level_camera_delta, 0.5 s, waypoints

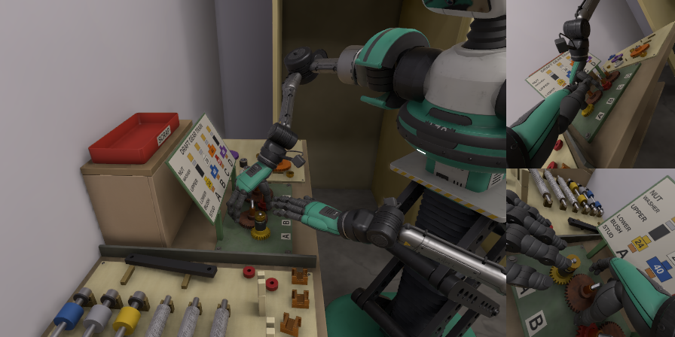R -19 508 705, -1 100 -1, -88 -1 -47, 89, tips 15 -5 124, 24 99 125, 7 99 125, -10 40 66, -21 39 59. L 112 499 600, -34 88 33, 64 47 -61, 28, tips 55 -104 74, 26 -140 101, 5 -153 102, -18 -145 97, -40 -122 85. Base. Camera 547, -2 47 88, 100 3 0

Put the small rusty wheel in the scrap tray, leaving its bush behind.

R501522500500502500499t500500500i500499500m500500500r500500500l500500500 L500500500t500500499i500497496m500500500r500500500l500500500 B500500500
